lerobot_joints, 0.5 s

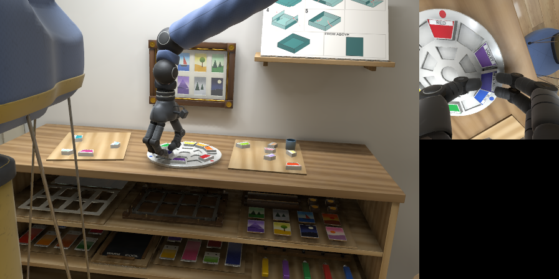R joints 88 49 -122 123 -62 -19 9, 543 -274 839, 1 0 -100, -87 50 -1, 24, tips 0 -25 159, 15 21 161, -15 21 160. Torso joints 825. Base. Camera -689 -570 1263, 95 12 -29, 13 -99 3
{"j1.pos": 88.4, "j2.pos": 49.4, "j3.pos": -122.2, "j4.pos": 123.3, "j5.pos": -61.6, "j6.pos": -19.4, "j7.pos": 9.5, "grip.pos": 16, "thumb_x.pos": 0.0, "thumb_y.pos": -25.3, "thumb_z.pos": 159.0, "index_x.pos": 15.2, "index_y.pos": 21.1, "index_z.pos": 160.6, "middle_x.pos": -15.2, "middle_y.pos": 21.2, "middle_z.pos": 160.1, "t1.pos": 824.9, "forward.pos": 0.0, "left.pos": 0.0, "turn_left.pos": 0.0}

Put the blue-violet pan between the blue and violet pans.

{"j1.pos": 87.5, "j2.pos": 49.0, "j3.pos": -122.2, "j4.pos": 122.1, "j5.pos": -61.3, "j6.pos": -18.6, "j7.pos": 8.7, "grip.pos": 6, "thumb_x.pos": 0.0, "thumb_y.pos": -18.9, "thumb_z.pos": 155.8, "index_x.pos": 15.2, "index_y.pos": 15.8, "index_z.pos": 158.4, "middle_x.pos": -15.2, "middle_y.pos": 15.9, "middle_z.pos": 157.7, "t1.pos": 824.9, "forward.pos": 0.0, "left.pos": 0.0, "turn_left.pos": 0.0}
